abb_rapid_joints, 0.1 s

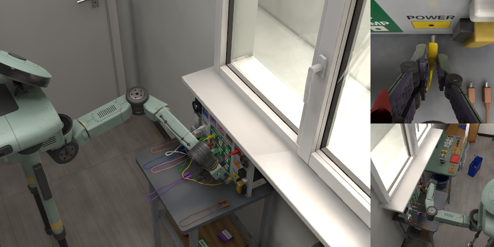R joints -9 98 97 93 -69 -78 -84, 775 -342 818, 48 -4 -88, -9 -100 0, 11. Torso joints 612. Base. Camera -63 -1390 2361, 39 63 -68, 84 -54 -1
MoveAbsJ [-8.6,98.2,97.4,93.5,-68.9,-78.1,-83.9], vmax, fine, tool0;
g_MoveTo 10.9;
Set_torso [612.2];
Set_base [0.0,0.0,0.0];

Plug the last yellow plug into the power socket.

MoveAbsJ [-7.2,97.9,97.5,91.1,-68.8,-79.4,-86.0], vmax, fine, tool0;
g_MoveTo 0.0;
Set_base [0.2,-0.1,0.0];
